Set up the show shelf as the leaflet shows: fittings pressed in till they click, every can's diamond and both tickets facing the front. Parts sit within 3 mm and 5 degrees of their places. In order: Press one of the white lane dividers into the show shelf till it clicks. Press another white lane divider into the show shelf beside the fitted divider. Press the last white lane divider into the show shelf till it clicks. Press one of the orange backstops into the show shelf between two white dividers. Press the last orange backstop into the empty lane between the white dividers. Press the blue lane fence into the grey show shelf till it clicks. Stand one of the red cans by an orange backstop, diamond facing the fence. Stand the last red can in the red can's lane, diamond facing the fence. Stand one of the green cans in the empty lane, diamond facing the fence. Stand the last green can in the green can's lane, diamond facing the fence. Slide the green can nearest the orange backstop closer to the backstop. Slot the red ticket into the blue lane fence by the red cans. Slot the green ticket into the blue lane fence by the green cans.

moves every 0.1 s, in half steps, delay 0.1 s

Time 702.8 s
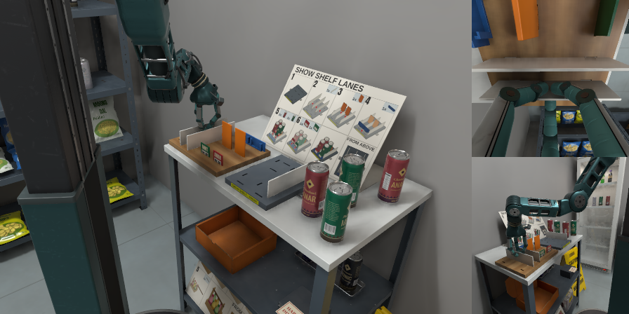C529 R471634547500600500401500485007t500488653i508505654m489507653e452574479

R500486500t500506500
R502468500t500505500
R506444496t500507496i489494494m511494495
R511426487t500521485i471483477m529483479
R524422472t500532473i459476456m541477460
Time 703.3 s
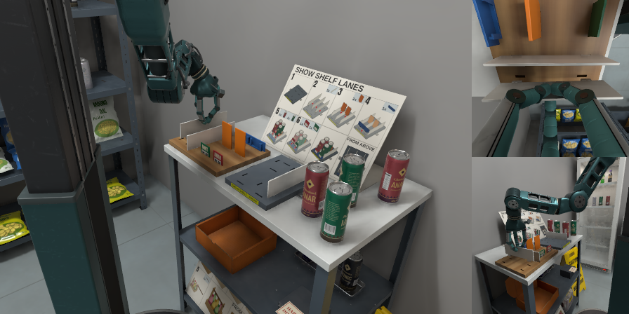C529 R472624547500600500401500485002t500493652i507504653m489506652e452575479

R539426455t500535469i457475449m542476453
R556438438m542476454
R565452427
R573470419t500534471
R577484417500500500500
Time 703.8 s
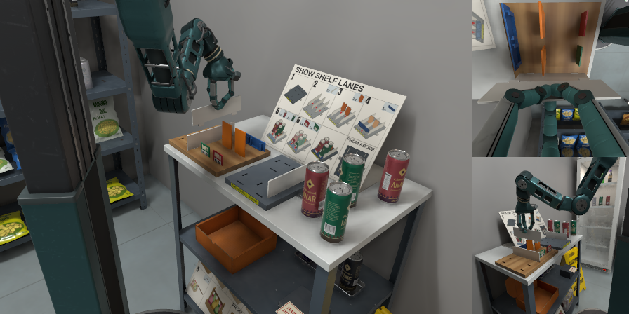C529 R486607532499600501401500485000t500495651i505503652m490506651e457578472

R577494417
R576500415500500500500
R576506415
R575510415500500500500
R575516415
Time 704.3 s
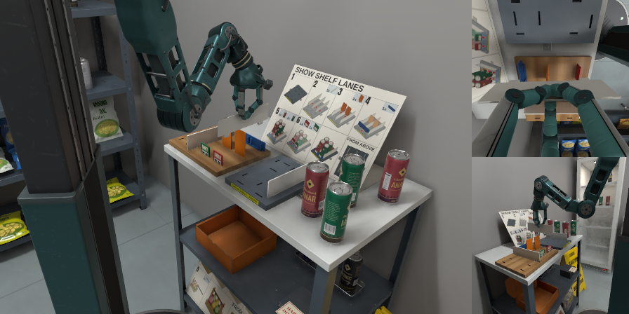C529 R507607508499600501401499485000t500495651i505503652m490506651e464584457

R575524417
R571536421500500500500
R563546430
R550558445
R534562462
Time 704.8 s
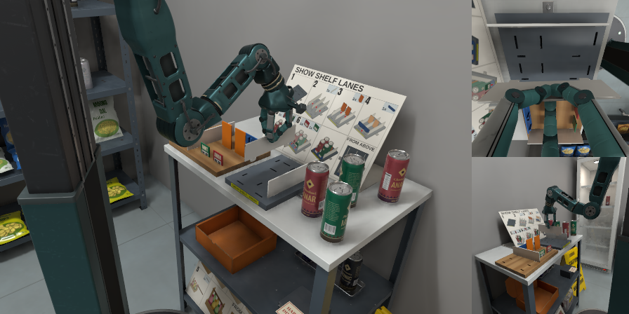C529 R526617487498600502401498485000t500495651i505503652m490506651e465587445

R517554479
R506540494
R500522500
R500506500
hold
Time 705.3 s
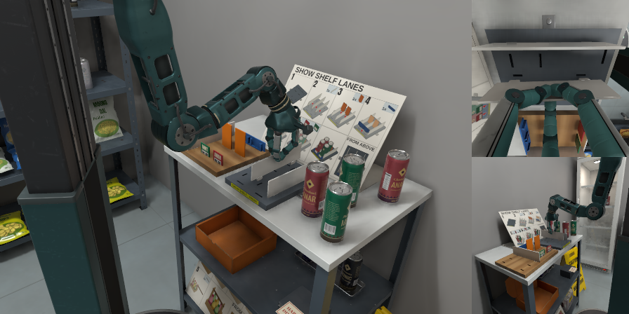C529 R530628483498600502401498485000t500495651i505503652m490506651e463587440

hold
R502506502496502500500
R504512502492502501500
R502512502
R500510502
R500506500
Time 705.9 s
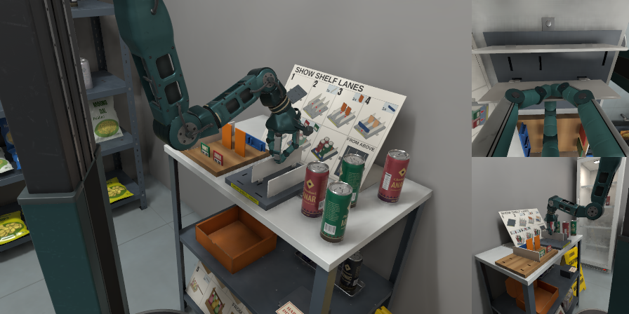C529 R530629483498600498401498486000t500495651i505503652m490506651e464587442

R500504498
R500506498
R500510500
R500514500
R500518500
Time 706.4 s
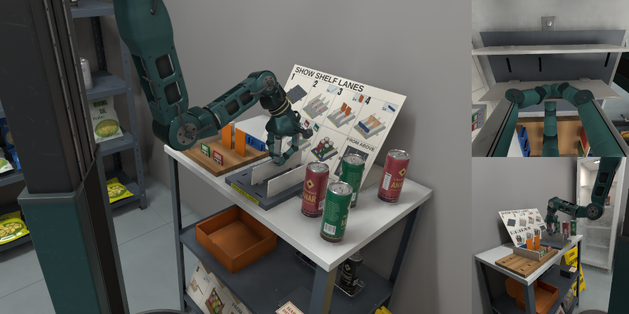C529 R530632483498600498401498486000t500495651i505503652m490506651e464587441

R500520500
R500518500
hold
R500516500
hold
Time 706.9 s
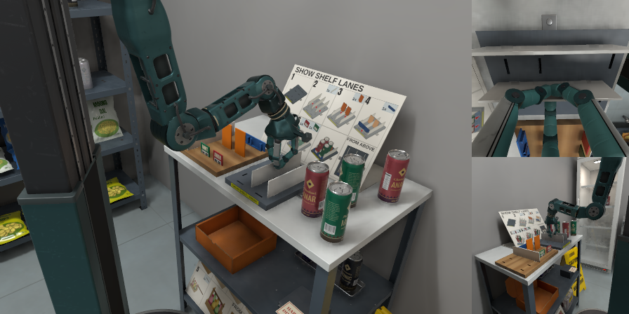C529 R530634483499600499401499486000t500495651i505503652m491505651e463587441

hold
R500508500500500500500t500519487i474485479m525485481
R500500500t500501500i499500500m501500500
R502500500500500500500t500499500i501500500m499500500
R502496500t500499500i501501500
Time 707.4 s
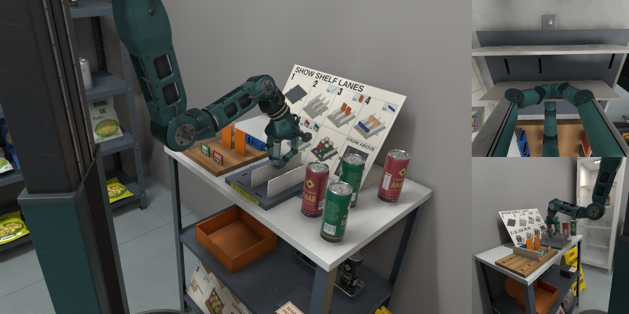C529 R530634483499600499401499486000t500494651i505503652m490506651e463588441

R500484500t500499499i501500499m500500499
R498468502t500498499i501501499m500500499
R494450506t500491500i508505499m493504499
R489440513t500484501i514508500m487507500
R470438532t500487501i512507500m490506501
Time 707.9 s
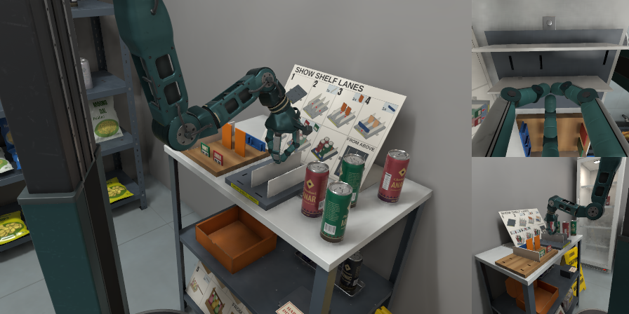C529 R530627484499600499401499486009t500489651i510506652m487508651e464587441

R451440551500500500500m496502501
R436450568
R425462581m502499500
R422474585
R420482586502498500500
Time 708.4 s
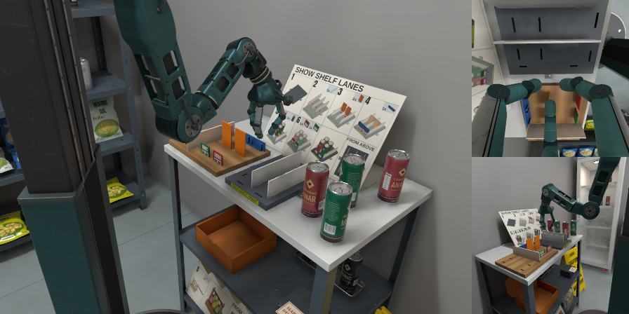C529 R516613499500600499401500486033t500476652i521512652m478513652e464586449

R420486586
R420486586
R420488588
R422496585
R431514575
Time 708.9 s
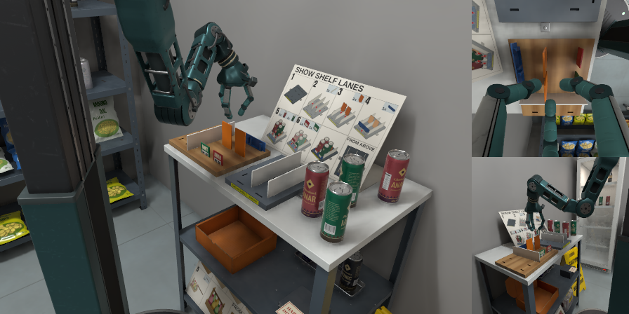C529 R493608523501600500401501485032t500476652i521512652m479512652e460582464

R442532562
R459552545502498500500
R472566528
R487560513
R496546504
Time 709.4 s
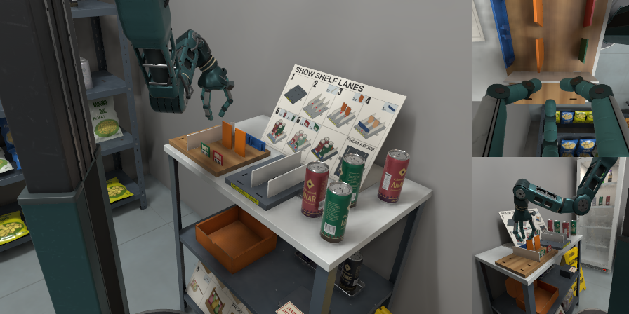C529 R479619538501600500401501484032t500476652i521512652m479512652e455579472

R500524502
R500508500
hold
hold
R500514500500500502500t500502500i498499500m502499500
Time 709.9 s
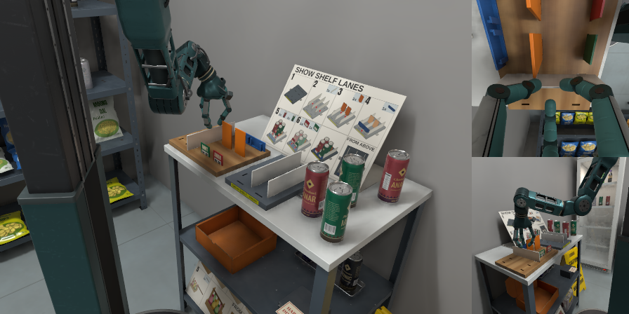C529 R478625539501600500401501484032t500476652i521512652m479512652e455579471

R500528500t500504500i497498500m504498500
R500532500t500504500
R500530500t500504500i497498500m504498500
R500522498t500504500i497498500m504498500
R500512500t500504500i497498500m504498500
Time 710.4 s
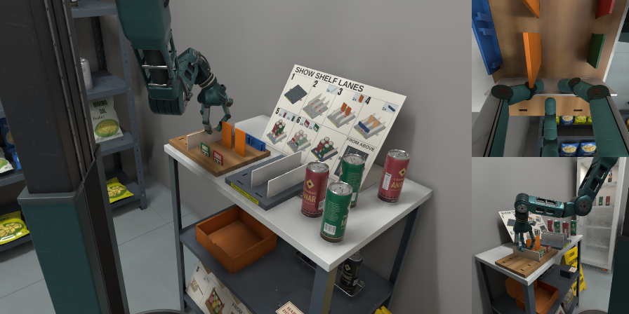C529 R478632539500600500401500484024t500480652i518511652m483510652e455579470

R500506500t500504500i496498500m504498500
Rt500504500i496498500m504498500
Rt500504500i496498500m504498500
Rt500504500i496498500m504498500
Rt500504500i496498500m504498500
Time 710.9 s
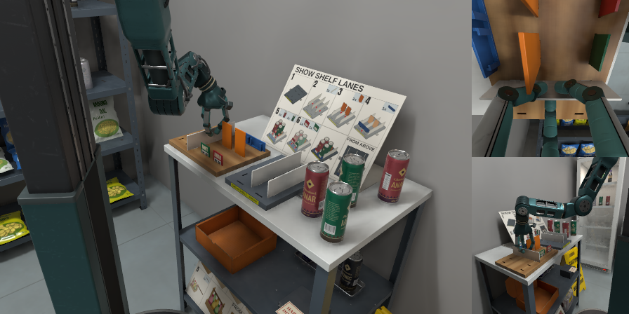C529 R478634539500600500401500484012t500487652i513508652m488507652e455579470

Rt500505500i496498500m501500500
Rt500499500i496498500
R500498500i496497500m500500499
R500486500i495497500
R500470500i495497500
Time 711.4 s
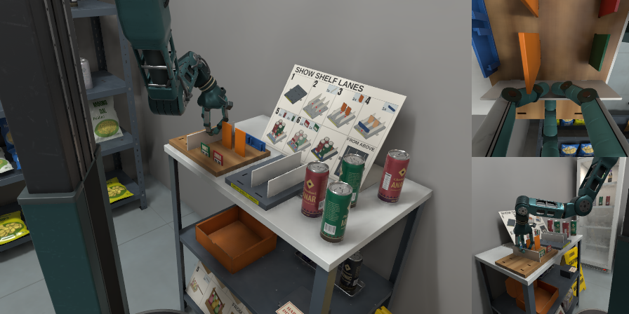C529 R478633539500600500401500484007t500488653i509505653m488507653e455579470

R502452498t500516492i482489486m520488487
R504436496t500529481i467481467m536479469
R509416489t500536471i460477450m544475452
R517406481i461478452
R528416472t500532473i461478453
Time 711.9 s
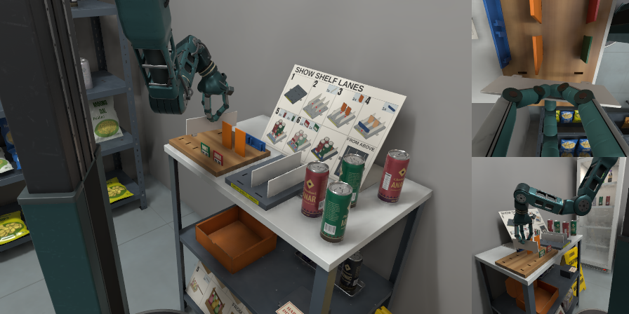C529 R479618538500600501401500484000t500493650i504503651m490506652e455579471

R540436461500500502500
R553462446
R562484434
R569502425
R577512421500500500500
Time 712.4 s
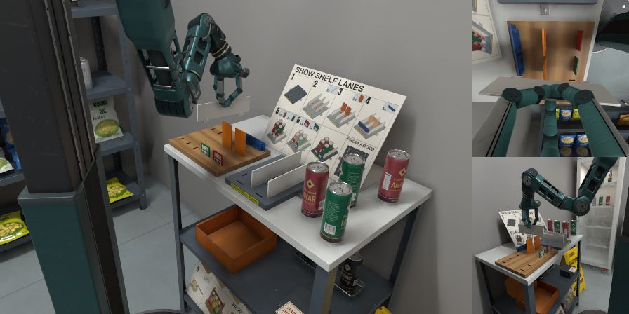C529 R491604525499600501401499484000t500494650i504503651m490506652e460580467

R577522419
R575530421502500500500
R569542427
R564554434
R547564451
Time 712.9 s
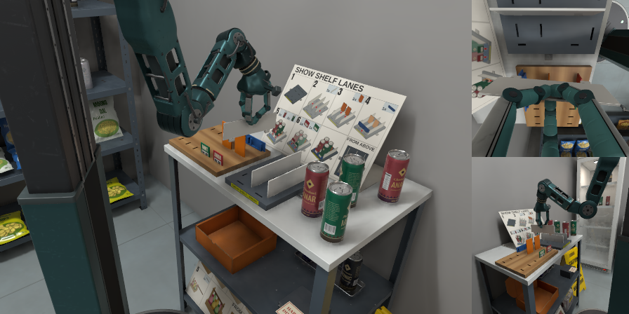C529 R512611504498600502401498484000t500494650i504503651m490506652e464585452

R530568468500500500500
R515558485
R504542496
R500520498
R500506498
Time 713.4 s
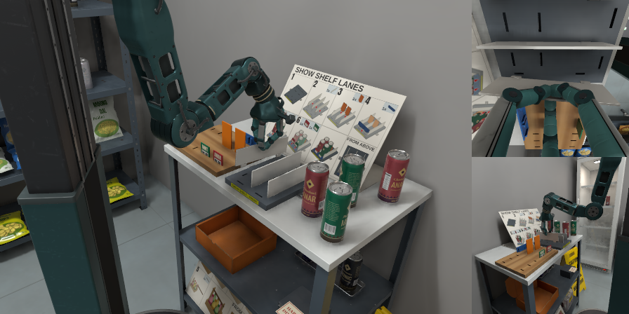C529 R520627496497600502401498484000t500494650i504503651m490506652e462587444

hold
hold
R500502500502498496500
R498504502502494494500
R498506500502492494500
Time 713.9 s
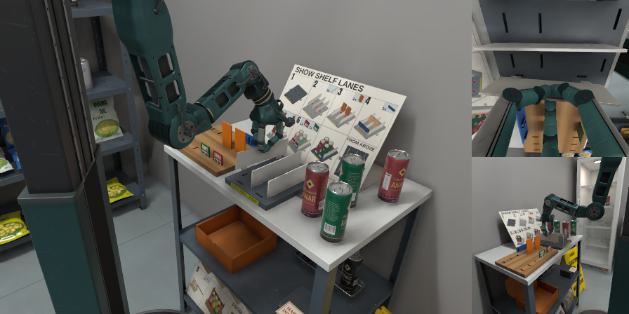C529 R520628496500600503402500483000t500494650i504503651m490506652e461587443

R500508500502492494500
R500508500502496496500
R500506500
R500506500
R500506500
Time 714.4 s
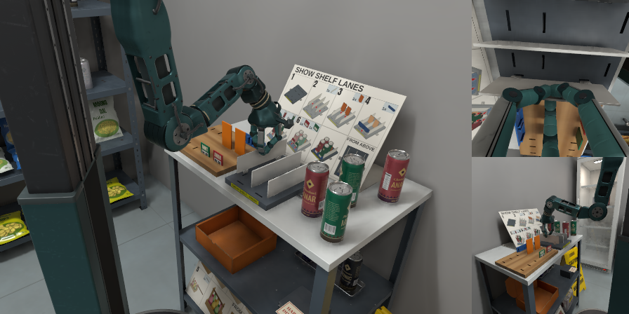C529 R520630496503600504402504479000t500494650i504503651m490506652e459588441

R500506500
R500508500
R500514500
R500518500
R500520500
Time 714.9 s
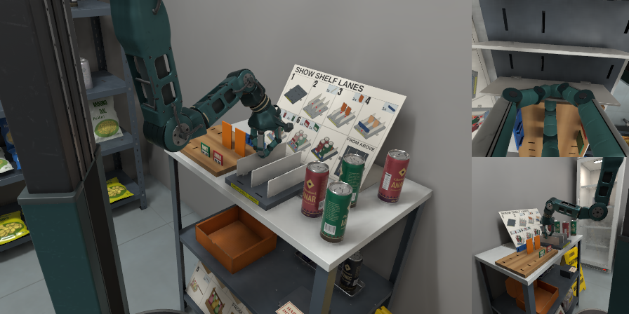C529 R520633496503600504402504479000t500494649i504503651m490506651e459588440

R500518500
R500518500m542476454
hold
hold
R500508500498500500500t500528478i465480460m539478460
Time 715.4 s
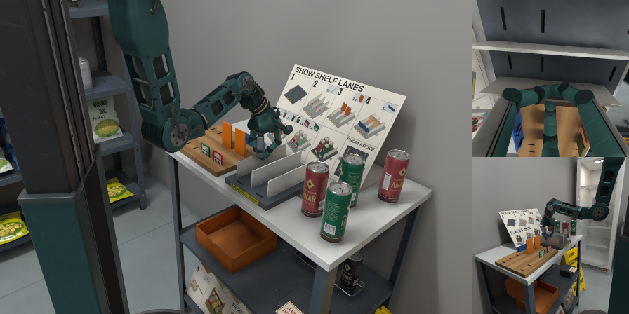C529 R520634496504600505402505479000t500494649i504503651m490506651e459588440

R500500500500502500500t500511491i481489482m523487482
R500498500t500490501i506504498m498501498
R500494500t500482503i516509502m489507501
R500482500t500482504i518511503m487507502
R500468500i516509503m489506502
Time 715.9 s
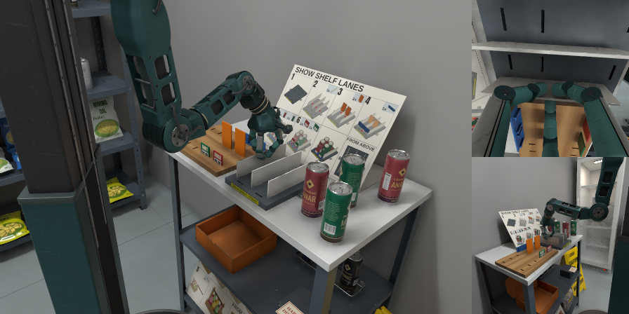C529 R520633496504600505402504479018t500481651i513508651m485509651e458588440

R498458502500504500500t500497501i506503501m496502501
R495452508500508500500i500500501
R484448525498518502500t500501500i498499500
R471450542498530504500
R456460563498544504500
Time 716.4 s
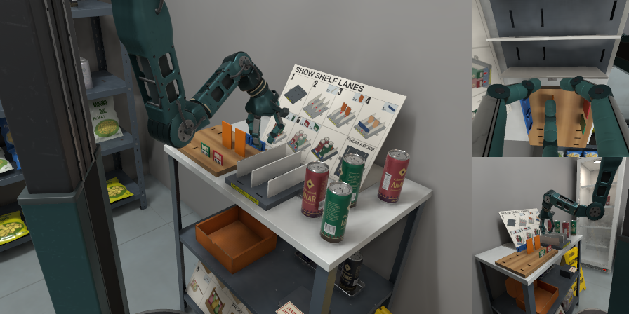C529 R517620499504600504401504490034t500475653i522513653m478513653e461587444

R447474576496556506500
R449486574496552506500m501500500
R458498561496542504500
R472512538498526502500
R487520517500514502500
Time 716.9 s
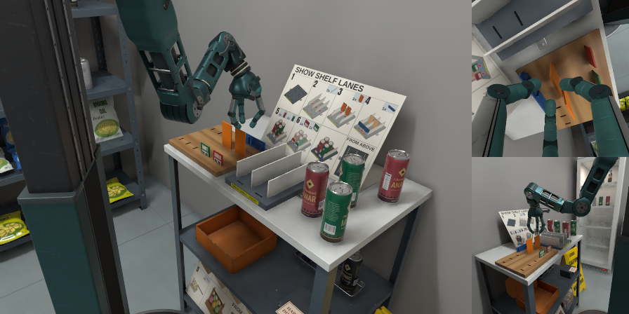C529 R504616517501600500406501533033t500475653i522512653m479512653e464581464

R496516504500506502500
hold
hold
hold
R498514498t500505500i495497500m505497500
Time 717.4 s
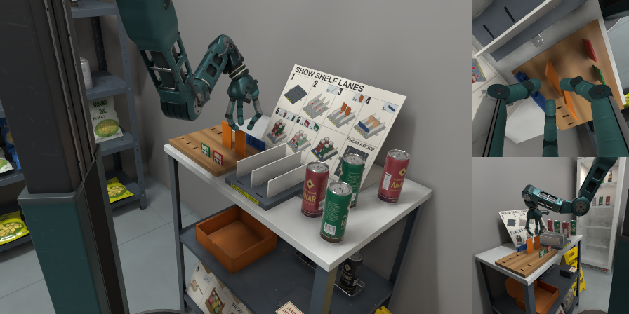C529 R503619518500600500407500537033t500475653i522512653m479512653e464580466

R496528498
R498534498500498500500t500505500m505497500
R500530498t500505500i495497500m505497500
R500522498t500505500i495497500m505497500
R500514500t500505500i495497500m505497500
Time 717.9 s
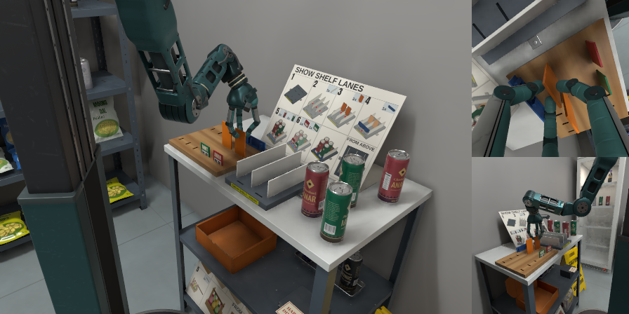C529 R503626518500600500407500536018t500482653i515509653m485509653e463581464

Rt500505500i495497500m505497500
Rt500505500i495497500m505497500
Rt500505500i495497500m505497500
Rt500506499i499499499m501499499
Rt500506500
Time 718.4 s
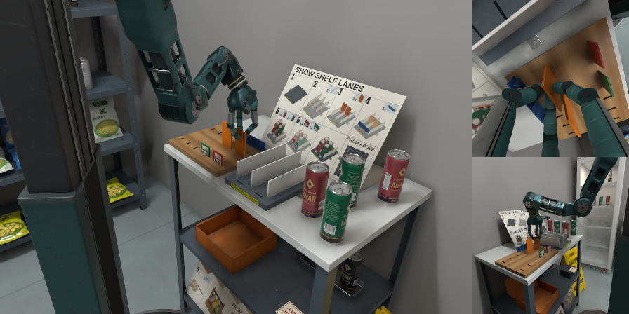C529 R503627518500600500407500536006t500489653i511506654m491505654e463582464

R500498500t500508495i488493493m511493493
R500484500t500521486i469482477m529483478
R502468498t500532473i456475456m541477458
R509452491t500535470i455474449m542476453
R523440478498500502500t500534471m541476452
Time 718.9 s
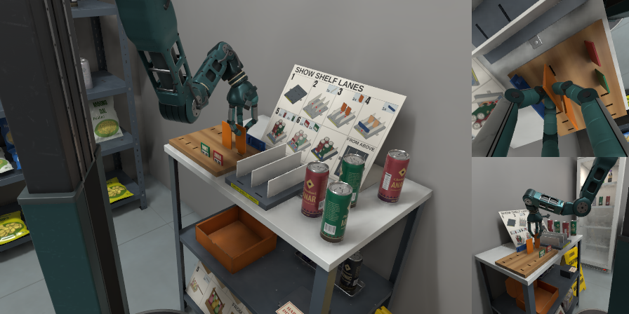C529 R503622518500600500407500536000t500494651i509505653m494503651e463581464

R543438457
R564444436
R577456423
R581468416498500502500
R582480414
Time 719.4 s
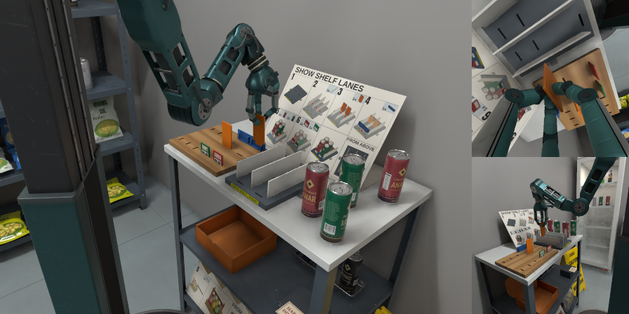C529 R519607502499600500407499536000t500494651i509505652m495503651e470581461

R583488416498500500500
R571500427
R558510442498500500500
R536522462
R517526481
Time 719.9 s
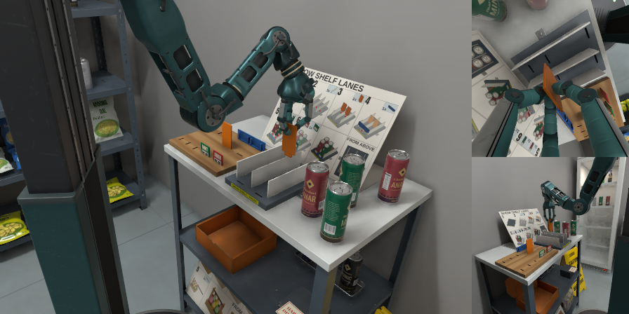C529 R538607483497600499407498536000t500494651i509505652m495503651e478581454

R506518494
hold
hold
hold
R502506498506500504500
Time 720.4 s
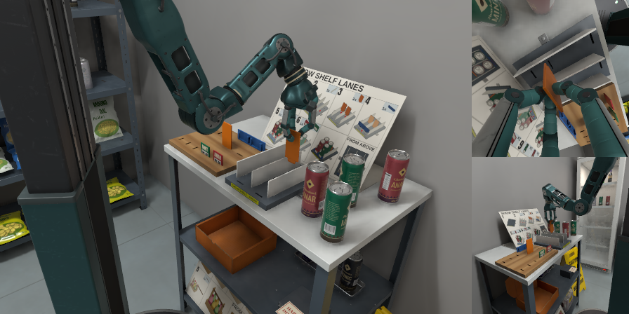C529 R539610481498600498407498536000t500494651i509505652m495503651e478582452

R502514496512502505500
R502526496508502503500
R500536498
R500540500
R500538502
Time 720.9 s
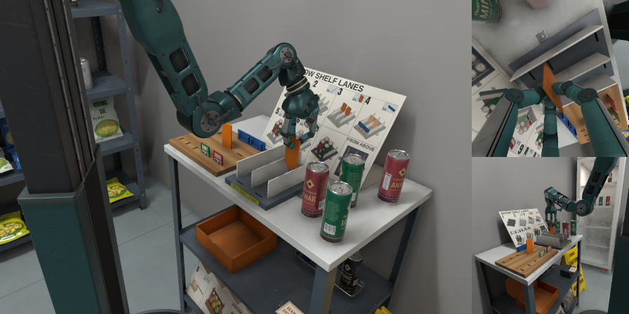C529 R539617480495600504407494536000t500495651i509505652m495503651e477583449

R500532502
R500522500
R500514498
R500508498
R500506500
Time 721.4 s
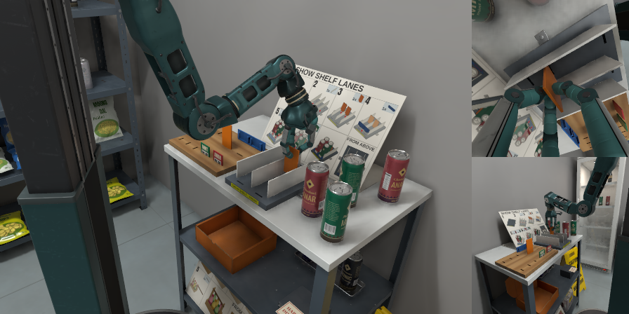C529 R539624481495600504407494536000t500495651i509505652m495503651e475584448

R500508500
R500514500
R500518500
R500518500
R500518500
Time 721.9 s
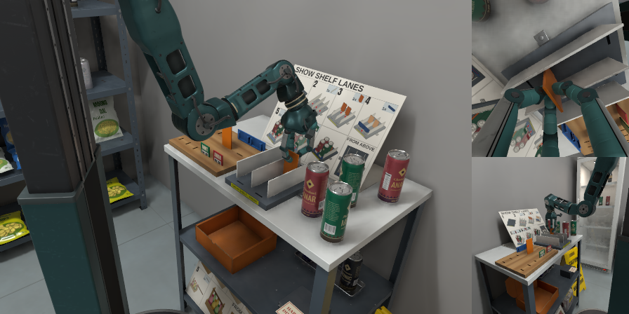C529 R539627481495600504407494536000t500495651i509505652m495503651e474584448

R500514500i456474450
R500512498500500502500
hold
hold
R500506500500500500500t500529476i459476457m537478459
